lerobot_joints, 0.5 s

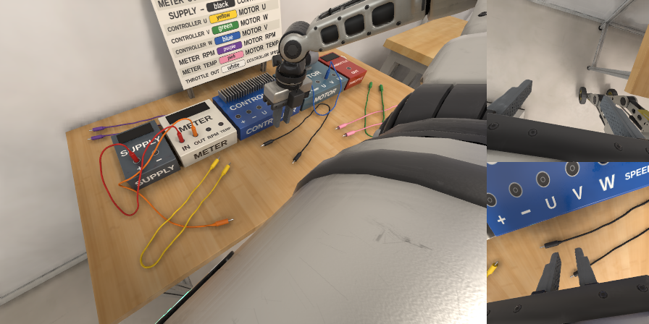R joints -25 106 0 112 94 -61 39, 336 -422 83, -1 0 -100, -25 -97 0, 24. L joints -25 66 52 127 84 -111 11, 294 429 216, 20 -3 -98, -15 -99 0, 110. Torso joints 476. Base. Head -43 54. Camera 93 -49 479, 43 -39 -81, -68 -73 0
{"right_j1.pos": -25.4, "right_j2.pos": 105.5, "right_j3.pos": -0.5, "right_j4.pos": 112.3, "right_j5.pos": 94.2, "right_j6.pos": -60.9, "right_j7.pos": 39.0, "right_grip.pos": 22, "left_j1.pos": -24.7, "left_j2.pos": 66.2, "left_j3.pos": 51.5, "left_j4.pos": 126.6, "left_j5.pos": 83.5, "left_j6.pos": -110.9, "left_j7.pos": 10.7, "left_grip.pos": 100, "t1.pos": 476.4, "forward.pos": 0.0, "left.pos": 0.0, "turn_left.pos": 0.0, "pan.pos": -42.7, "tilt.pos": 54.4}

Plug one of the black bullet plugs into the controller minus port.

{"right_j1.pos": -32.4, "right_j2.pos": 107.6, "right_j3.pos": 5.7, "right_j4.pos": 105.8, "right_j5.pos": 105.4, "right_j6.pos": -64.8, "right_j7.pos": 47.4, "right_grip.pos": 22, "left_j1.pos": -24.7, "left_j2.pos": 66.1, "left_j3.pos": 51.5, "left_j4.pos": 126.6, "left_j5.pos": 83.5, "left_j6.pos": -110.9, "left_j7.pos": 10.7, "left_grip.pos": 100, "t1.pos": 476.4, "forward.pos": 0.0, "left.pos": 0.0, "turn_left.pos": 0.0, "pan.pos": -42.7, "tilt.pos": 54.4}
